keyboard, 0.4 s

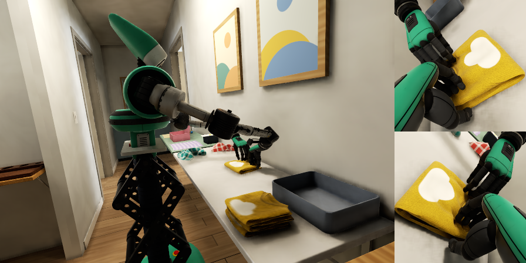R 282 377 1009, -2 100 8, -29 -9 95, 34, tips 15 23 124, 21 71 125, 4 72 125, -12 72 122, -28 74 109. L 234 377 1140, 4 100 -9, -36 10 93, 34, tips 15 -22 124, 21 -71 125, 4 -72 125, -13 -72 122, -27 -74 109. Base. Camera 408, -1 16 99, 100 9 0

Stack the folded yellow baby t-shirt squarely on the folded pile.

R> f6 x1 L> f5
